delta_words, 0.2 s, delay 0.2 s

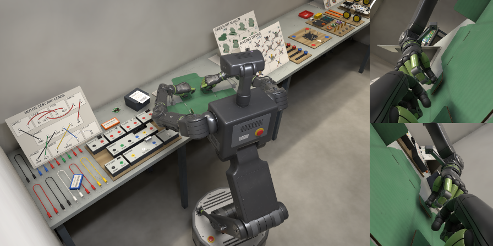R 82 1344 1698, -57 82 8, -74 -47 -48, 12, tips 17 28 107, 17 66 108, 6 44 74, -10 40 66, -22 39 59. L -10 1344 1661, 34 82 46, -87 46 -18, 12, tips 17 -28 106, 17 -66 107, 6 -44 74, -10 -41 66, -22 -39 60. Base. Camera 2212, -2 69 72, 100 3 0

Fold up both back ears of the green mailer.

R right 2 up 11 away 2 tipaway 0 open 1t501499500i500500499m500500500r500500500l500500500 L left 3 up 11 tipaway 0 close 1t501500501i500500501m500500500r500500499l500500500 B500500500
